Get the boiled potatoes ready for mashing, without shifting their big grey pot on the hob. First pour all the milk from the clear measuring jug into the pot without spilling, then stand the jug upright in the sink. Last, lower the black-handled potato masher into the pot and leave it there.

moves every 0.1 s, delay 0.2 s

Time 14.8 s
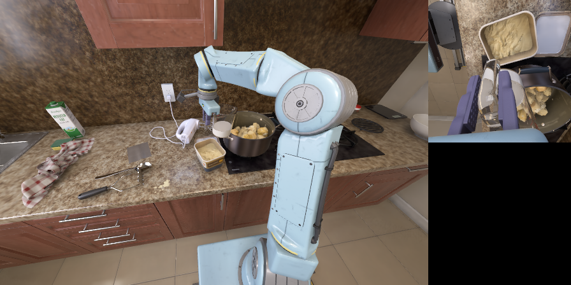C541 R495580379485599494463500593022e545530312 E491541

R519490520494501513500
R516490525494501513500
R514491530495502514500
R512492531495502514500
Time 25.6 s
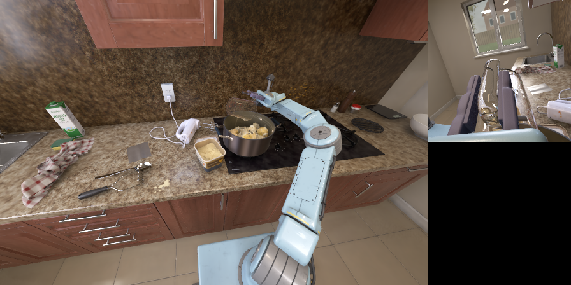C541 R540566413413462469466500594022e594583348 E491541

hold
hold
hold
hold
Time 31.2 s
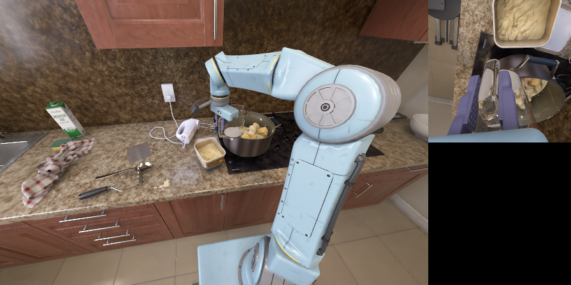C541 R507584373500600499437500577022e547526303 E491541

hold
hold
hold
hold
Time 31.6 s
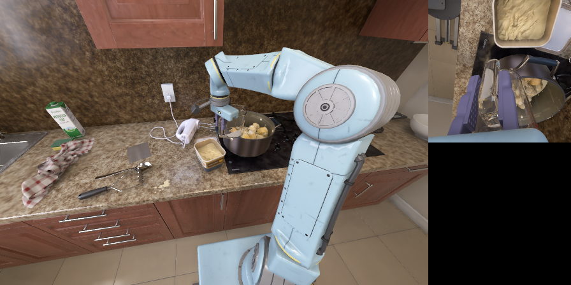C541 R507584373500600499437500577022e547527303 E491541

B500503500
B500507500
B500511500
R500499500501499499500 B500516500
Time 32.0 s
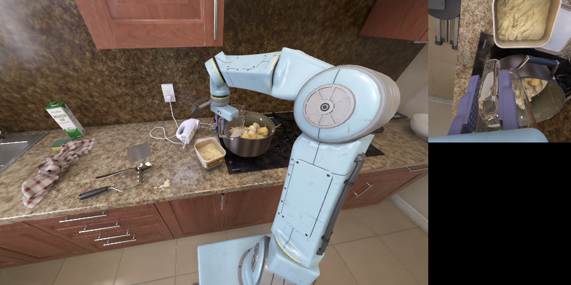C541 R507584373499600499437500577022e547527303 E491541

R500499500 B500521500
B500525500
B500529500
B500534500
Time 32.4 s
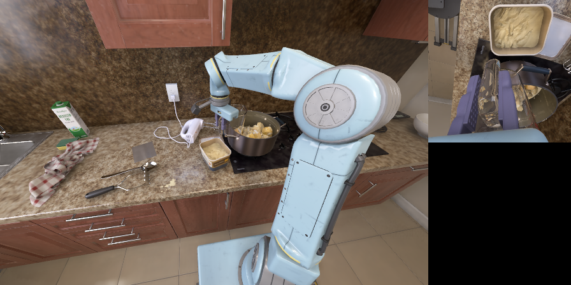C541 R507584373500600500436500577022e547526303 E491541

B500538500
B500541500
B500545499
B500549499
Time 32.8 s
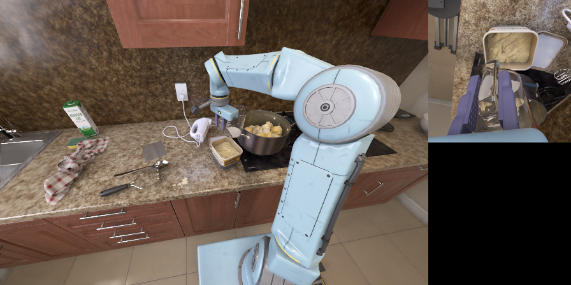C541 R506584373500600500436500577022e547526303 E491541

B500553500
B500555500
B500558500
B500560500
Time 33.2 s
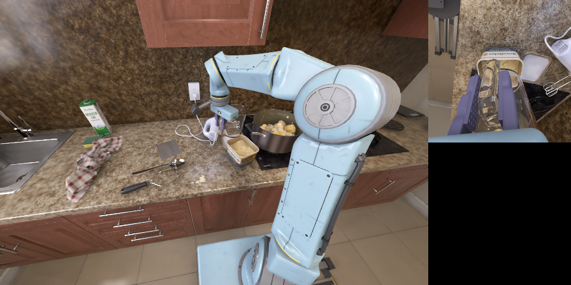C541 R506584373500600500436500577022e547526303 E491541

B500562500
B500566499
B500567499
B500568500
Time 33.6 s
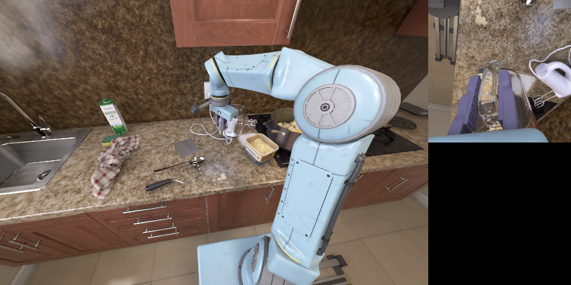C541 R507584373500600500436500577022e547526303 E491541

B499570500
B499571500
B500571499
B500571499
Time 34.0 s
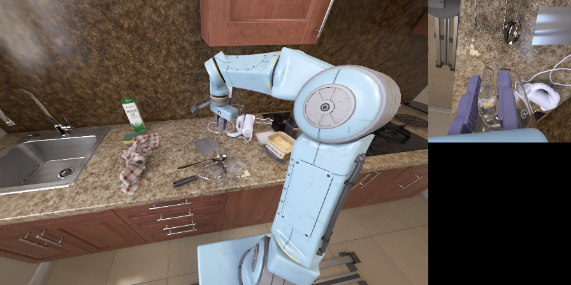C541 R507584373500600500436500577022e547526303 E491541

B500572500
B500573500
B499572500
B499570500
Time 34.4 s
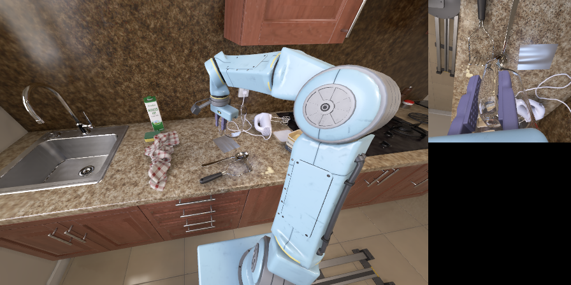C541 R507584373500600500436500577022e547526303 E491541

B500570500
B500568499
B500566499
B500565500
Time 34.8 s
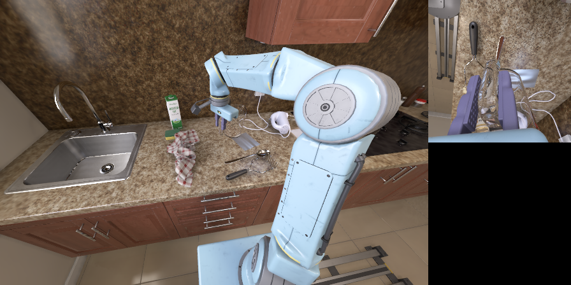C541 R507584373500600500436500577022e548526303 E491541

B499563500
B499559500
B500557499
B500554499
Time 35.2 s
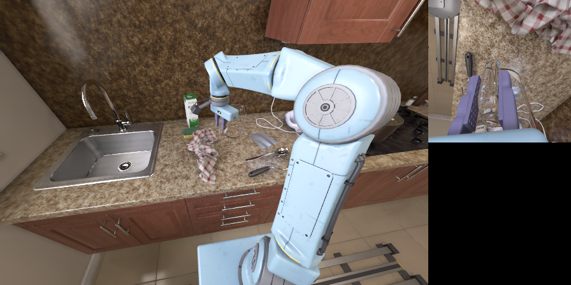C541 R506584373500600500436500577022e547526303 E491541

B500551500
B500548500
B499544500
B499540500
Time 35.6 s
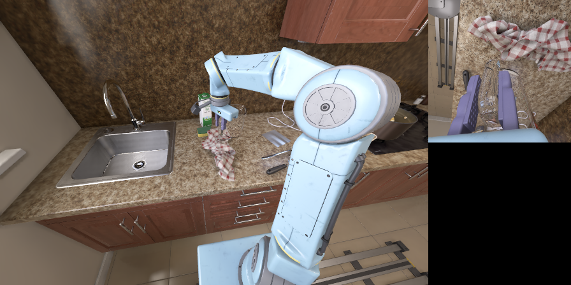C541 R507584373500600500436500577022e547526303 E491541

B500536500
B500532500
B500528500
B500523500
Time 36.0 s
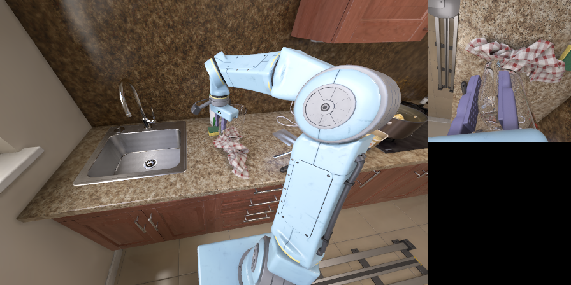C541 R507584373500600500436500577022e548526303 E491541

B500519500
B500514500
B500509500
B500505500
